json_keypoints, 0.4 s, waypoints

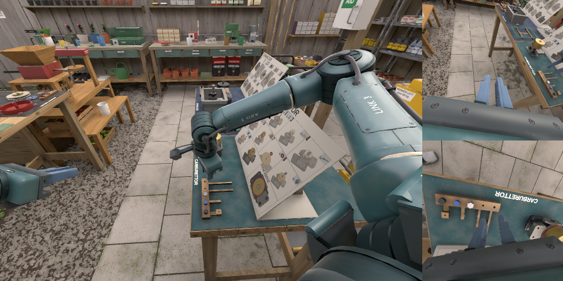R 452 -221 78, 15 -11 -98, 99 0 15, 24. L 531 127 192, 58 -58 -57, -71 -71 0, 12. Base. Camera 105 -42 513, 69 -39 -61, -49 -87 0
{"right": {"points": [433.9, -207.7, 196.4, 430.3, -220.8, 75.1, 474.0, -220.9, 81.9]}, "left": {"points": [461.0, 196.4, 261.1, 519.2, 115.4, 192.5, 541.9, 138.2, 192.4]}, "base": [0.0, 0.0, 0.000]}

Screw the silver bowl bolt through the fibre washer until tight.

{"right": {"points": [418.8, -196.6, 177.8, 401.6, -208.9, 57.6, 439.9, -186.9, 58.1]}, "left": {"points": [461.0, 196.7, 261.1, 519.2, 115.7, 192.5, 542.0, 138.5, 192.4]}, "base": [0.0, 0.2, 0.000]}
